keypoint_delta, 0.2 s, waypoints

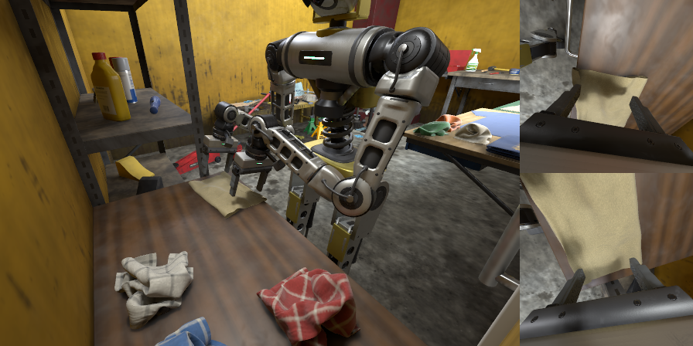R -166 396 794, -25 96 -8, -79 -25 -56, 81. L -48 395 650, -26 96 3, -80 -20 -57, 88. Base. Camera 1269, -1 46 89, 100 2 0

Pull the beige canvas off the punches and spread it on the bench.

R474500489510501506499503499 L479501478495501498514499511 B500500500
